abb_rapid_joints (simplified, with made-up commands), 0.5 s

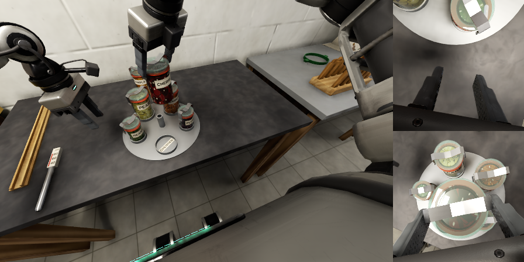R joints 110 32 -89 101 -86 78 37, 480 -49 258, 35 24 -91, 57 -82 1, 81. L joints 100 40 -101 90 -77 81 -51, 486 167 122, -2 -11 -99, -98 17 0, 42. Torso joints 407. Base. Head -20 52. Camera 111 -26 424, 58 -21 -78, -34 -94 0
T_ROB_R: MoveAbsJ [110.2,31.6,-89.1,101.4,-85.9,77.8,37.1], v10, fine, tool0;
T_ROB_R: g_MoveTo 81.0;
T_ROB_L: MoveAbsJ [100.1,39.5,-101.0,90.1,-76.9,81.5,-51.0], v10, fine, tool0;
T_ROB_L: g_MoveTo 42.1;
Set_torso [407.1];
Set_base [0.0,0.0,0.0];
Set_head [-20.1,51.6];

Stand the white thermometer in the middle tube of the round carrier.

T_ROB_R: MoveAbsJ [104.8,30.1,-94.3,120.5,-99.1,72.9,60.3], v300, fine, tool0;
T_ROB_R: g_MoveTo 71.1;
T_ROB_L: MoveAbsJ [101.4,41.0,-105.0,90.9,-81.8,83.5,-32.2], v100, fine, tool0;
Set_base [0.2,0.1,0.0];
